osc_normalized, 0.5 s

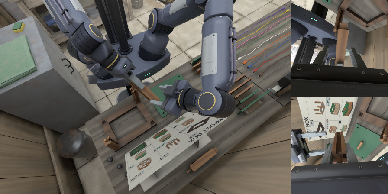R 359 -44 335, 43 42 -80, -71 -38 -59, 29. L 420 12 314, -67 -37 -64, 57 -81 -13, 55. Base. Camera 646 -93 777, -46 11 -88, 39 92 -9

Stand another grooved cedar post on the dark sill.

[0.134, -0.106, -0.152, -0.220, 0.324, -0.229, 1.00, -0.068, 0.399, -0.151, 0.247, -0.428, 0.018, 0.00, 0.000, 0.000, 0.000]
